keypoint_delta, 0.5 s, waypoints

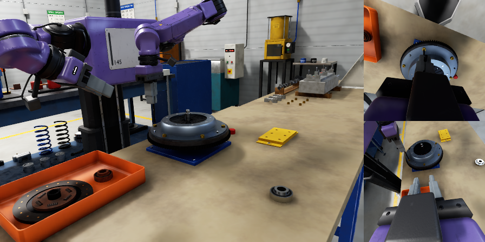R -195 97 636, 53 53 66, 78 0 -62, 26. L -115 184 923, 0 100 1, 53 0 85, 5. Base. Camera 361, -1 28 96, 100 5 0

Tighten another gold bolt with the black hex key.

R500500500 L500513500496499496502499505 B500500499
